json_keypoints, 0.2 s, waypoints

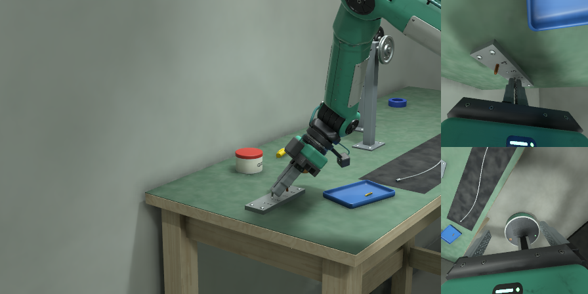R 577 24 311, 0 0 -100, 0 -100 0, 110. L 447 687 32, -9 66 -75, -99 -13 0, 4. Camera -1054 969 599, 95 -10 -29, -11 -99 -1
{"right": {"points": [577.6, 24.7, 431.1, 577.4, 89.5, 310.9, 577.4, -40.5, 311.2]}, "left": {"points": [457.3, 608.5, 121.4, 434.9, 685.9, 31.7, 458.6, 689.0, 31.6]}}

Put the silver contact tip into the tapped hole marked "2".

{"right": {"points": [577.9, 24.4, 430.9, 577.8, 89.3, 310.8, 577.7, -40.7, 311.0]}, "left": {"points": [457.8, 608.5, 118.9, 435.6, 685.9, 29.2, 459.1, 689.0, 29.1]}}
